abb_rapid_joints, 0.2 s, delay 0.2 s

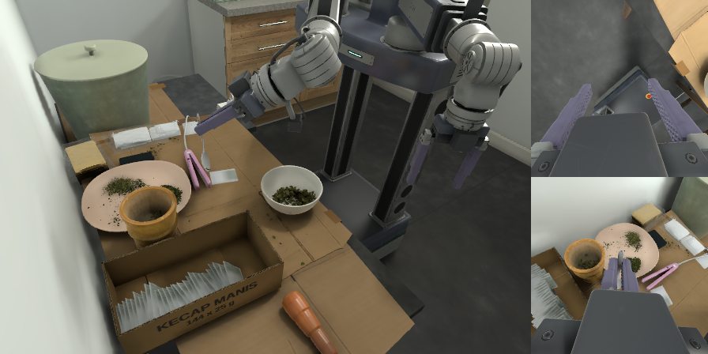R joints -47 158 178 -53 -91 89, 687 241 270, 58 -55 -61, -68 -73 1, 5. L joints 52 2 21 0 -90 0, 310 506 176, 0 0 -100, 79 -62 0, 80. Torso joints 686. Camera 884 750 608, -42 -63 -65, -85 53 4
T_ROB_R: MoveAbsJ [-47.2,158.3,177.6,-52.6,-90.6,89.5], vmax, fine, tool0;
T_ROB_R: g_MoveTo 5.2;
T_ROB_L: MoveAbsJ [52.1,2.2,21.3,0.1,-89.9,-0.2], vmax, fine, tool0;
T_ROB_L: g_MoveTo 80.0;
Set_torso [685.7];

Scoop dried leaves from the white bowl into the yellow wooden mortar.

T_ROB_R: MoveAbsJ [-48.4,117.9,136.6,-36.2,-89.5,88.8], vmax, fine, tool0;
T_ROB_R: g_MoveTo 5.9;
